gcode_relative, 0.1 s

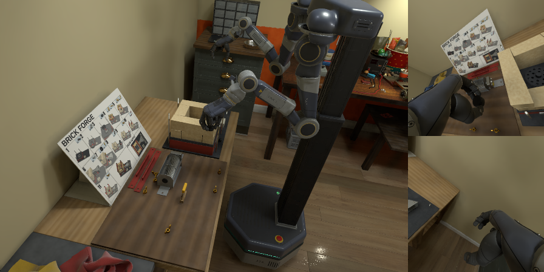R 460 -383 263, 0 0 -100, 100 0 0, 64, tips 15 7 125, 24 86 125, 6 86 125, -10 40 66, -21 39 59. L 386 281 218, 0 0 -100, -93 -36 0, 19, tips 15 -31 124, 24 -66 125, 6 -64 125, -10 -43 56, -22 -42 51. Base. Camera 278 1178 832, 12 -80 -59, -98 -20 8

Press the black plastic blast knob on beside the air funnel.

T1 G91 G1 X0.0 Y0.0 Z0.0 A0.0 B0.0 C0.0 S64.1
T2 G91 G1 X3.3 Y-24.0 Z1.3 A0.1 B0.0 C-2.7 S3.7
T2 M100 (thumb) 0.0 -1.4 -0.5
T2 M100 (index) 0.4 1.6 -0.8
